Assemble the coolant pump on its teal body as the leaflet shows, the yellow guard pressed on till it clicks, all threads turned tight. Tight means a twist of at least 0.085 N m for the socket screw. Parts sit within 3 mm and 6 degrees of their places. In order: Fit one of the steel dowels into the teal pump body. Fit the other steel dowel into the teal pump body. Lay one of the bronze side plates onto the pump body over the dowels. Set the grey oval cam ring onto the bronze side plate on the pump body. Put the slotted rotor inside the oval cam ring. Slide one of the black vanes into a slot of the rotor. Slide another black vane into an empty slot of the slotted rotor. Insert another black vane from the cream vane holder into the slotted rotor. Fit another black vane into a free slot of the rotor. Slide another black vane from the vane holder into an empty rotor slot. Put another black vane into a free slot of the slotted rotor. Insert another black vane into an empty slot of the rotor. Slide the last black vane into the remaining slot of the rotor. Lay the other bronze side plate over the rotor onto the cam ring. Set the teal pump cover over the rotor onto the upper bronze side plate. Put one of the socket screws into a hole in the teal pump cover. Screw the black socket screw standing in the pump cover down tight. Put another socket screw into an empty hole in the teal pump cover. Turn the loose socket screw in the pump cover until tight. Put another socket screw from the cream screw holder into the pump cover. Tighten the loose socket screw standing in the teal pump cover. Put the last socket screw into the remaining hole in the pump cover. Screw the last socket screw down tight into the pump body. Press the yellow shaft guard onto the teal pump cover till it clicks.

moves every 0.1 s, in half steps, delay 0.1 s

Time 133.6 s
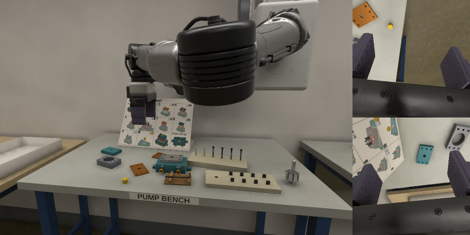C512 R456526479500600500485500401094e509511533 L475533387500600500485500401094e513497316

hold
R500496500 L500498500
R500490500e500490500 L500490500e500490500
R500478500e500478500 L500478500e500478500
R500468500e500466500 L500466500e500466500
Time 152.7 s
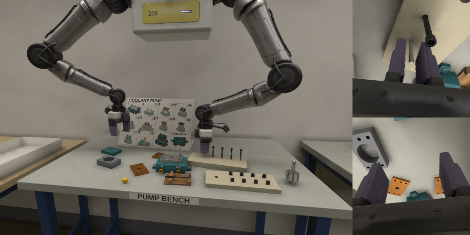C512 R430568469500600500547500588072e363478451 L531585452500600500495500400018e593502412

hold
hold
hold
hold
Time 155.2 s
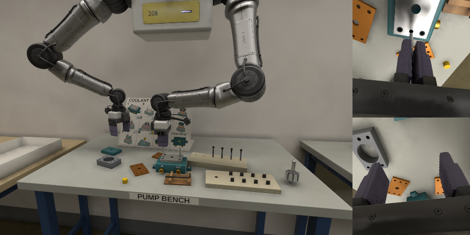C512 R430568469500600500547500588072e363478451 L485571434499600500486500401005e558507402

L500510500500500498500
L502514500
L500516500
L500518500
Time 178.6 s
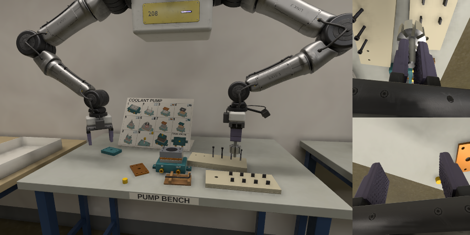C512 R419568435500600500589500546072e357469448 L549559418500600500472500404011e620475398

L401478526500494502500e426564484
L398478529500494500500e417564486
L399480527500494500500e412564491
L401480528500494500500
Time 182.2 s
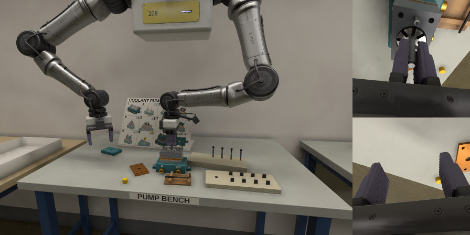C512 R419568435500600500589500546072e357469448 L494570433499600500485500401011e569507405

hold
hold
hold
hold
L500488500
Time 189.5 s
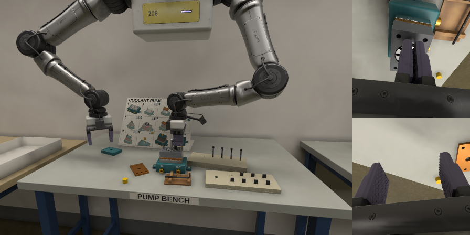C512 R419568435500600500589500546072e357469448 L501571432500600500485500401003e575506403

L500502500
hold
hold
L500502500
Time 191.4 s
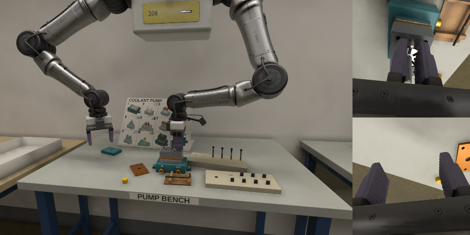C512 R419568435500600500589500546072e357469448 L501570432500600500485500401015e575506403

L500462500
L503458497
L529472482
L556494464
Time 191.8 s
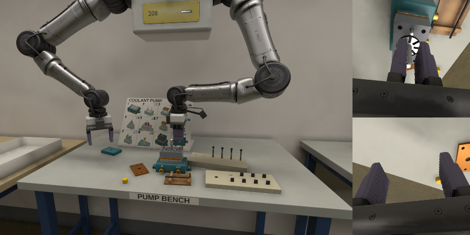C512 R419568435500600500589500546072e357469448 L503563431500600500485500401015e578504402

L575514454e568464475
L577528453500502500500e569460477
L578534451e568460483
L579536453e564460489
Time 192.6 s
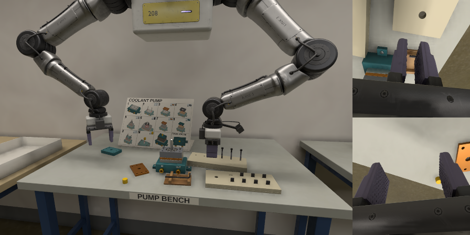C512 R419568435500600500589500546072e357469448 L536576410500600500484500401015e605488396

L572540456
L565540460
L548536470
L531530481
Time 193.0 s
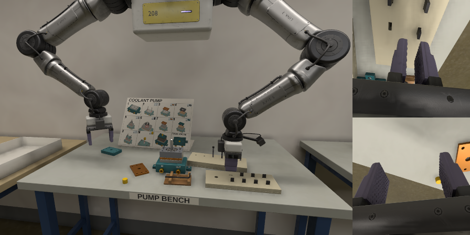C512 R419568435500600500589500546072e357469448 L550584401500600500483500401015e610483396

L514518491
hold
hold
L500500502
hold
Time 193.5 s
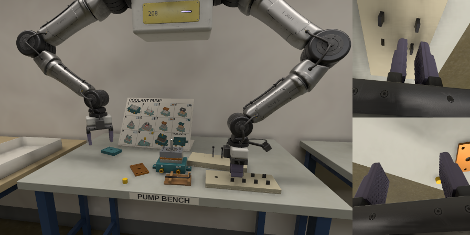C512 R419568435500600500589500546072e357469448 L552587400500600500483500401015e610483396

hold
L499510498e490504491
L499520496
L499522496
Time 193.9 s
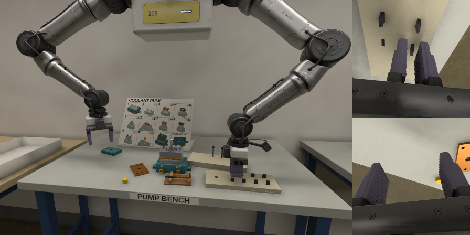C512 R419568435500600500589500546072e357469448 L551588400500600500483500401015e609484395

L500516498
L500508500
hold
hold
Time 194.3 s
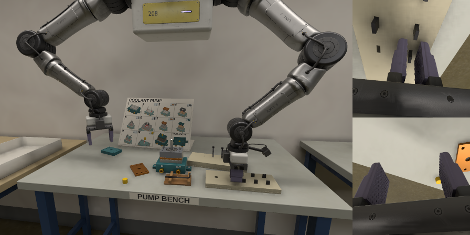C512 R419568435500600500589500546072e357469448 L551591400500600500483500401015e607485395

L500500500500500500485
hold
hold
hold
hold
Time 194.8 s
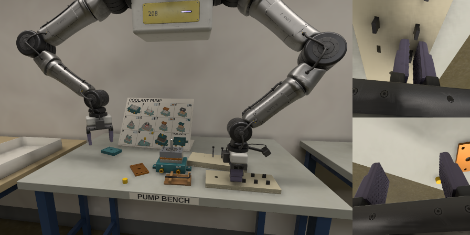C512 R419568435500600500589500546072e357469448 L551591400500600500483500401004e607485395

hold
hold
hold
L500492500
L500484500
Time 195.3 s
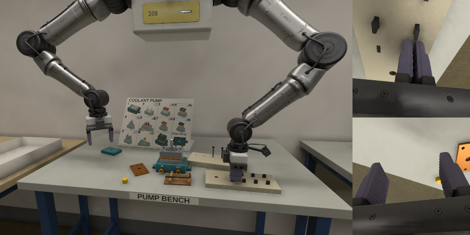C512 R419568435500600500589500546072e357469448 L551590400500600500483500401003e608485395

L500474500
L496466501500502500500
L472458514500514500500
L444454528500528500500
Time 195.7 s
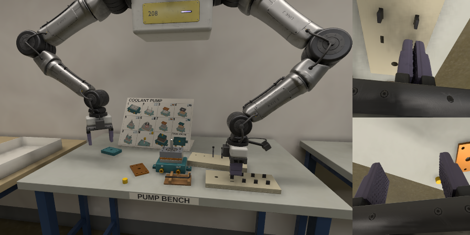C512 R419568435500600500589500546072e357469448 L549583401500600500479500402003e610483394

L418458540500534500500
L409464546500534500500
L404468551500534500500e427536477
L402472551500534500500
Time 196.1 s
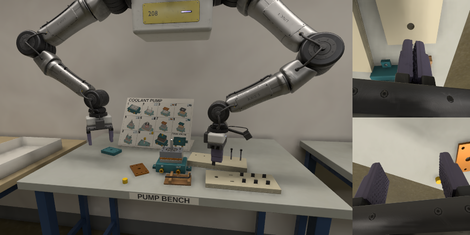C512 R419568435500600500589500546072e357469448 L531575411500600500455500411003e599488390

L402472549500534500500
L404472551502534500500
L404476551502534500500
L407482546500534500500
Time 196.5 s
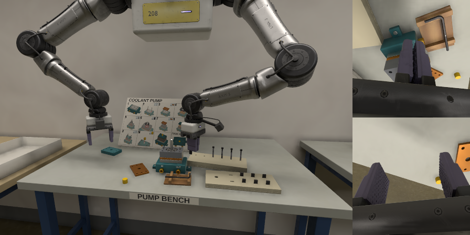C512 R419568435500600500589500546072e357469448 L510569421500600500434500425003e580496388

L425494538500534500500e411518493
L450504527500530500500
L477506511500518500500
L493502504
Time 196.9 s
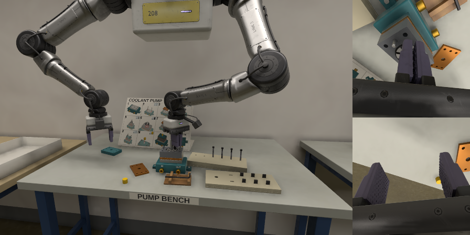C512 R419568435500600500589500546072e357469448 L498569427500600500420500440003e565499387

hold
hold
L500504500500500500500
L500508500
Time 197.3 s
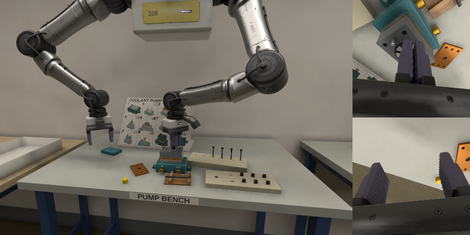C512 R419568435500600500589500546072e357469448 L498569427500600500420500440003e565499387

L500508502
L498506501
L498504500
L500504498
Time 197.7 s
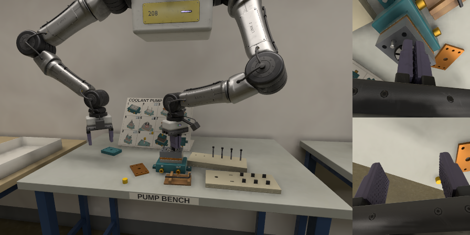C512 R419568435500600500589500546072e357469448 L498571428500600500420500440003e565499388

hold
hold
hold
L500508500
L500516500
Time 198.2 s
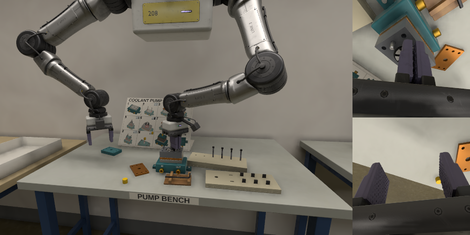C512 R419568435500600500589500546072e357469448 L498571427500600500420500440003e565499388

L500518502
L500516500
hold
L500502500
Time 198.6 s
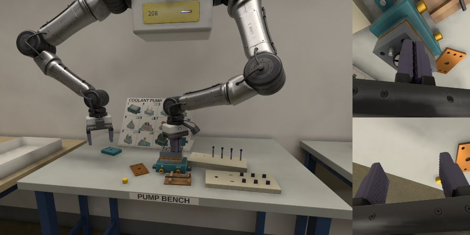C512 R419568435500600500589500546072e357469448 L498575427500600500420500440003e564500389

hold
hold
L500500500500500500512
hold
hold
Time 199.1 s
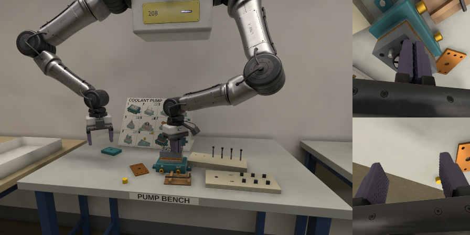C512 R419568435500600500589500546072e357469448 L498575428500600500420500440007e564500389

hold
hold
hold
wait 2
L500488500
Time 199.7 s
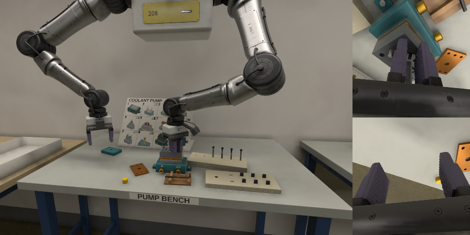C512 R419568435500600500589500546072e357469448 L498575428500600500420500440015e564500389

L500476500
L500462498
L505458497
L535470490500488500500
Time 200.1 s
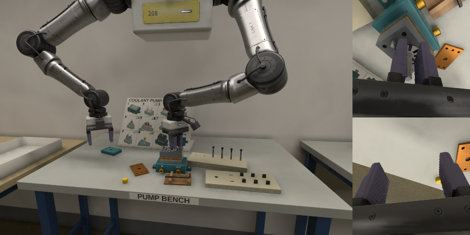C512 R419568435500600500589500546072e357469448 L498568427500600500420500440015e566499387

L572490482500476500500
L596510478500472500500e594476504
L599522474500472500500
L597528474500470500500
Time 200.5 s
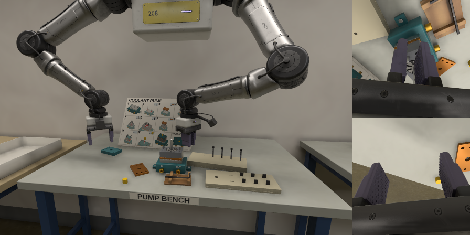C512 R419568435500600500589500546072e357469448 L516568422499600500433500426015e584494387

L601530475500470498500
L601530475500472498500
L599530472500472500500
L599532474500470500500e573462523
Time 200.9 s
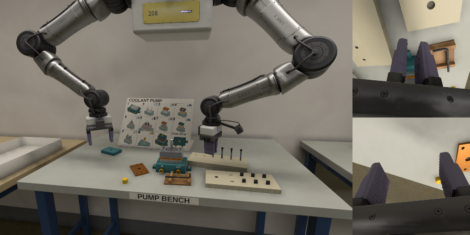C512 R419568435500600500589500546072e357469448 L537575417500600501450500413015e603487393

L598532476500470500500e562462523
L594534475498472500500e554468525
L588536476498472500500e545474525
L566536483500470500500e528486521
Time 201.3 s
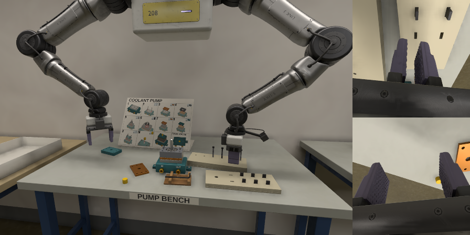C512 R419568435500600500589500546072e357469448 L558582411500600500470500404015e615480398

L544532488500472500500
L520520494500484500500
L507506497500494500500
hold
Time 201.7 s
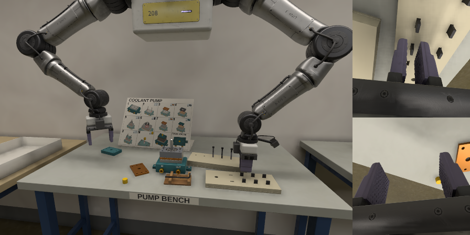C512 R419568435500600500589500546072e357469448 L563587410500600500483500401015e617479400

hold
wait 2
L499504498
L497508495
L497512495
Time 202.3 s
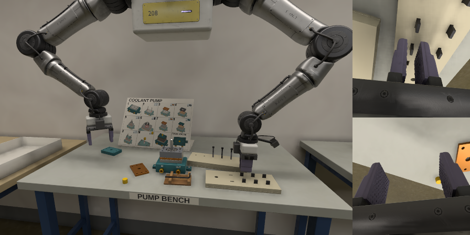C512 R419568435500600500589500546072e357469448 L563587409500600500483500401015e616480400

L500516498
L502516500
L500512500
L498508500
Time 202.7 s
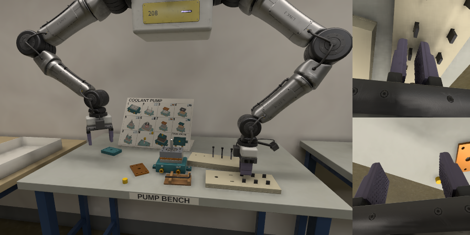C512 R419568435500600500589500546072e357469448 L563590409500600500483500401015e615482400

hold
hold
L502498499500500500485
hold
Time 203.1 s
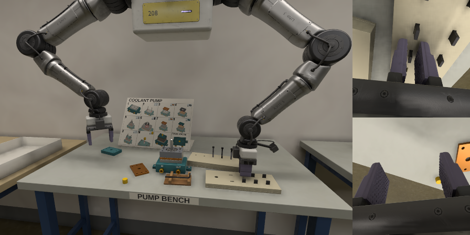C512 R419568435500600500589500546072e357469448 L563591409500600500483500401015e615482400

L500500500
hold
hold
hold
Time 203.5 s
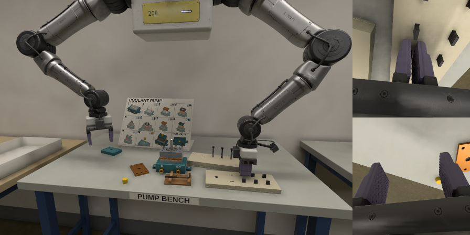C512 R419568435500600500589500546072e357469448 L563591409500600500483500401003e615482400

hold
hold
L500492500
L500484500
L500474500
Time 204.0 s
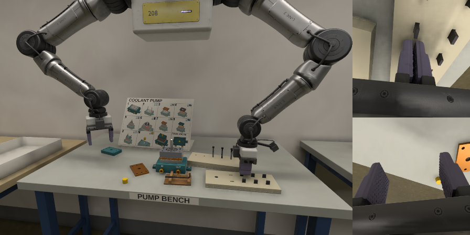C512 R419568435500600500589500546072e357469448 L563589409500600500483500401003e616481400

L498464501
L484450506500490500500
L466442514500478500500
L443446525500474500500
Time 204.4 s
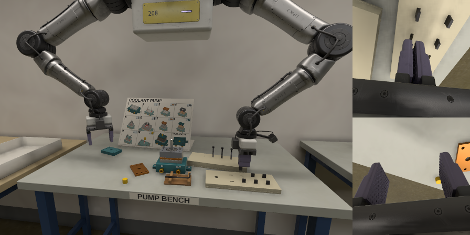C512 R419568435500600500589500546072e357469448 L560579410500600500491500400003e619478401

L424456535500474500500e478528505
L411466538500472500500e460544505
L406472539500472500500e453552509
L408476542500474500500e445556516
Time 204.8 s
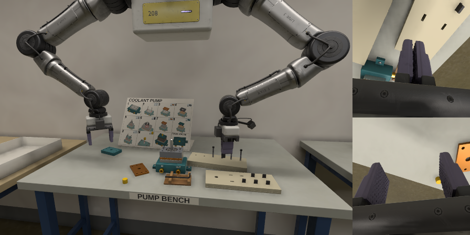C512 R419568435500600500589500546072e357469448 L542571418500600500511500401003e612486403

L410478540500474500500e440556519
L408478540500474500500e435556522
L408478540500474500500e430556525
L408480540500474500500e427552530
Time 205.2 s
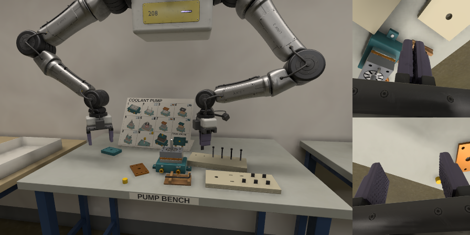C512 R419568435500600500589500546072e357469448 L522566427500600500531500405003e598498408

L408484540500474500500e424550535
L411494538500472500500e421546539
L419506536500472500500e427540540
L445522526500474502500e448526537
